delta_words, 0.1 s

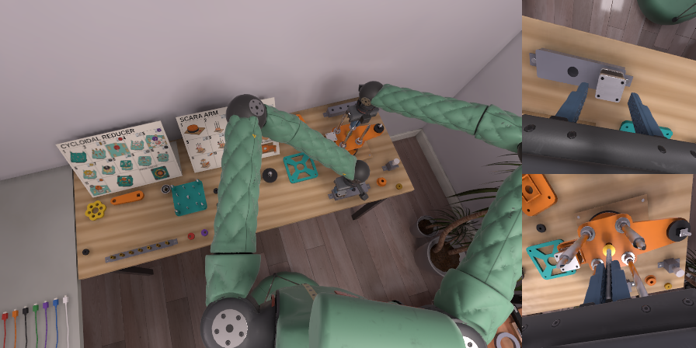R 391 1091 634, 0 100 0, 97 0 26, 9. L 358 1242 397, 0 100 0, -97 0 -26, 60. Base. Camera 1329, 0 94 35, 100 0 0

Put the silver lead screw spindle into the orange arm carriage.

R down 5 tipaway 0 close 9 L right 0 B500500500
